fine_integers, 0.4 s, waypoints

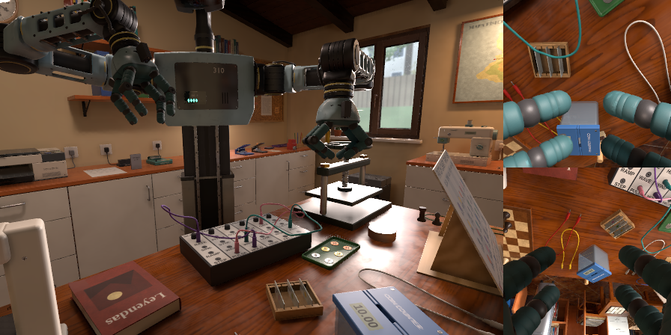R 441 -136 1146, 32 30 -90, -68 73 0, 47, tips 18 -32 131, 19 32 131, -19 32 131, -19 -32 131. L 503 237 1038, 11 -6 -99, 11 99 -5, 20, tips 19 18 109, 19 -18 109, -19 -18 109, -19 18 109. Base. Camera 1022 -64 1135, -96 22 -18, 22 97 -1
44089,-13576,114627,-9964,25211,2285,4747,1814,-3163,13114,1857,3204,13089,-1857,3180,13141,-1857,-3166,13142,50313,23739,103808,1698,30243,-881,1966,1857,1779,10917,1857,-1807,10914,-1857,-1803,10921,-1857,1794,10908,0,0,0

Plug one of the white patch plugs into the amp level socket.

44122,-13569,114610,-9963,25203,2303,4762,1821,-3099,13111,1857,3196,13076,-1857,3151,13135,-1857,-3175,13136,52637,27564,94028,-1877,31353,40,1965,1857,1793,10925,1857,-1801,10924,-1857,-1798,10931,-1857,1788,10916,-1,-10,-3
